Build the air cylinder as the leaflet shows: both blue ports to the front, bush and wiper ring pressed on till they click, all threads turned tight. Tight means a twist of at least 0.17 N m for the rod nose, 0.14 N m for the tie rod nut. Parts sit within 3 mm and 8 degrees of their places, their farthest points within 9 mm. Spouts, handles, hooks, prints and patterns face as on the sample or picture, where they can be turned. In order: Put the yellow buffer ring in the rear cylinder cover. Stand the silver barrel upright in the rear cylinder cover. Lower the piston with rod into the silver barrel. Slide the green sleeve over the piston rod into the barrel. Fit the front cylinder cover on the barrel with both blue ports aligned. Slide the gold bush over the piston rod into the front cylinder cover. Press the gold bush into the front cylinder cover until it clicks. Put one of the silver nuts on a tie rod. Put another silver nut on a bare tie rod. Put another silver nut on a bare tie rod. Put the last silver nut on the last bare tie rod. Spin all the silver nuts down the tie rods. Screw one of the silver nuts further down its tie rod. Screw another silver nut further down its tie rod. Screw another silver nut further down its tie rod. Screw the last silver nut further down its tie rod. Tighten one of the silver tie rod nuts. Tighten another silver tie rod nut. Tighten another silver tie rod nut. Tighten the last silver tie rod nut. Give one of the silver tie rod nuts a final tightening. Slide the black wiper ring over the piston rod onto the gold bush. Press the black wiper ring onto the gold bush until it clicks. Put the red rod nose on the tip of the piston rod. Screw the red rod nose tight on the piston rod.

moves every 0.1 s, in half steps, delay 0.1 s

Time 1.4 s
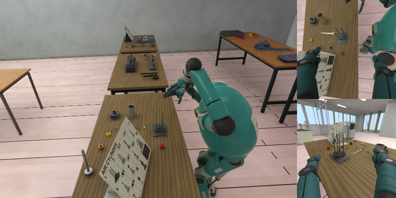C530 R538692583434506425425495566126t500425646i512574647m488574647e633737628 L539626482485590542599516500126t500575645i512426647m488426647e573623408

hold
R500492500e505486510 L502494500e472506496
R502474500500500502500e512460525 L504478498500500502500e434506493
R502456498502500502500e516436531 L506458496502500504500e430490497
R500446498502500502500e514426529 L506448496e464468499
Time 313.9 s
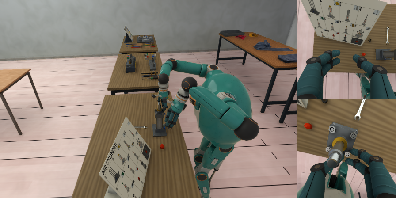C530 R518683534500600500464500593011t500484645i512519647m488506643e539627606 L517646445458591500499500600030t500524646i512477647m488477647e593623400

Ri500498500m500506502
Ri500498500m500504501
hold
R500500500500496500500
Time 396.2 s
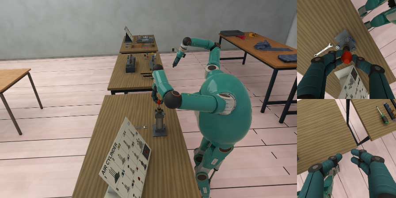C530 R551645652460591515533499594021t500481645i512519646m488518647e642614666 L510664529504600502579498438017t500520646i512486646m488485647e525619457

Lt500501500i500499500m500499500
L502494501500492500500t500502500i500498500m500498500
L502496501498454499500t500503500i500497500m500497500
L500500500496412499500t500504500i500496500m500496500
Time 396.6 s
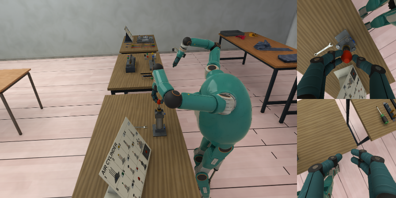C530 R551645652460591515533499594021t500481645i512519646m488518647e642614666 L511663529504600502583498444022t500522646i512483646m488482647e525619457

L500502500496392499500t500505500i500492500m500492499e507480498
L501502498496390499500t500502499m500494499
L501500498496390499500
L501500498496388499500i500498500m500499500e508478501
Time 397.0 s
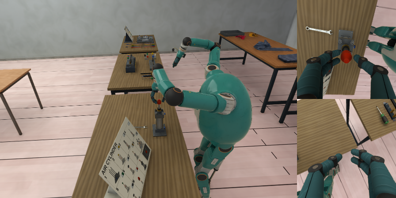C530 R551645652460591515533499594021t500481645i512519646m488518647e642614666 L511663529504600502598495520033t500526645i512476646m488476647e526615457

L500500500496388499500
L500500500496390499500
L500500500496390501500e510476501
L500500500496390501500
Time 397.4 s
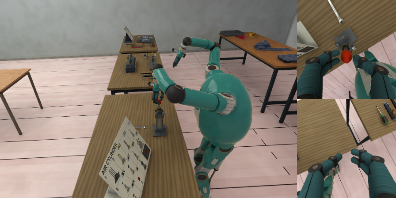C530 R551645652460591515533499594021t500481645i512519646m488518647e642614666 L511663529504600502550496586033t500526645i512475646m488475647e528611456

L500500500496388499500
L499500497496388499500e511476504
L500498500496390499500
L500498500496390499500
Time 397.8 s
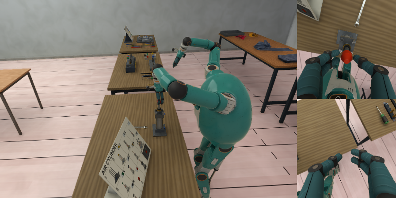C530 R551645652460591515533499594021t500481645i512519646m488518647e642614666 L511663529504600502459500591033t500526645i512475646m488475647e531604457

L500502500496390499500
L500500500496388501500e515470507
L500500500496390501500
L502498501496390499500
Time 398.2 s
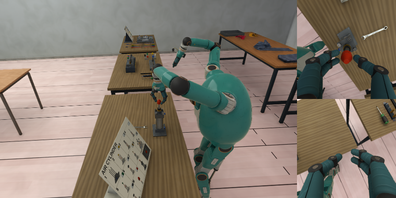C530 R551645652460591515533499594021t500481645i512519646m488518647e642614666 L510663529504600502409503541033t500526645i512475646m488475647e533600458

L503498499496390499500
L500500500496390499500e514476509
L500500500496388499500
L498500499496390501500
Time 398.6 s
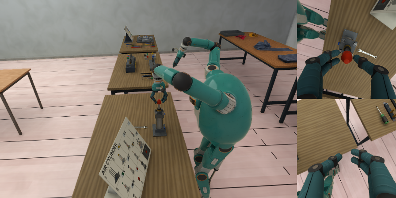C530 R551645652460591515533499594021t500481645i512519646m488518647e642614666 L511663529504600502409505460033t500526645i512475646m488475647e535595459

L501500498496390499500e519470514
L501500498496396499500
L500500500496436499500
L499498502498478499500
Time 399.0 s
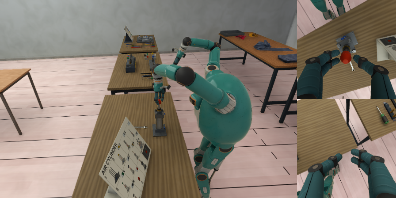C530 R551645652460591515533499594021t500481645i512519646m488518647e642614666 L511663529504600502462503407033t500526645i512475646m488475647e539589462

L500500500500496500500
hold
hold
hold
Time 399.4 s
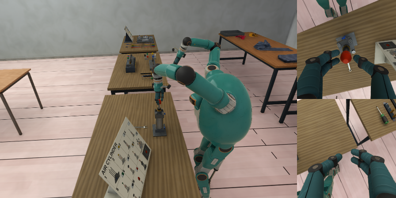C530 R551645652460591515533499594021t500481645i512519646m488518647e642614666 L511663529504600502467503406033t500526645i512475646m488475647e540589463

hold
L500502500
hold
L500502500
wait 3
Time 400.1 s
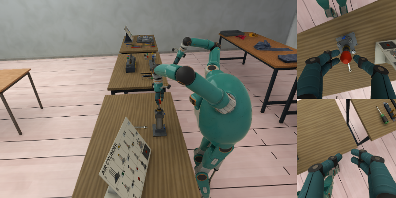C530 R551645652460591515533499594021t500481645i512519646m488518647e642614666 L511664529504600502466503406033t500526645i512475646m488475647e540589463

L500502500t500496501i500505500m500505500
hold
L500502500t500496500m500505500
Lt500495500i500505500m500505500
Lt500494500i500505500m500505500
